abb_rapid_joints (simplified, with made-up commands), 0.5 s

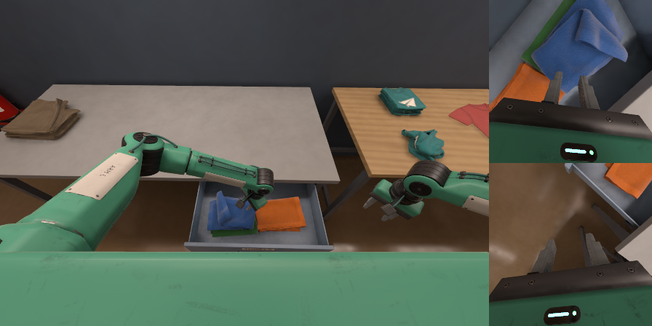R joints 61 90 -90 128 70 -67 87, 351 -441 950, -1 0 -100, 70 71 -1, 50. L joints 66 6 -112 89 65 -83 38, 440 -10 799, 1 27 -96, 82 55 16, 28. Torso joints 761. Base. Head 0 54. Camera 127 -3 1541, 58 0 -81, 0 -100 0
T_ROB_R: MoveAbsJ [60.7,90.2,-90.5,128.3,70.4,-67.4,86.9], v10, fine, tool0;
T_ROB_R: g_MoveTo 50.3;
T_ROB_L: MoveAbsJ [66.2,6.2,-111.8,89.0,64.9,-82.7,37.8], v10, fine, tool0;
T_ROB_L: g_MoveTo 27.7;
Set_torso [760.5];
Set_base [0.0,0.0,0.0];
Set_head [0.0,54.3];

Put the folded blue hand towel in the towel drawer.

T_ROB_L: MoveAbsJ [67.4,8.5,-113.4,90.7,65.0,-78.2,19.0], v30, fine, tool0;
Set_base [0.1,0.0,0.0];
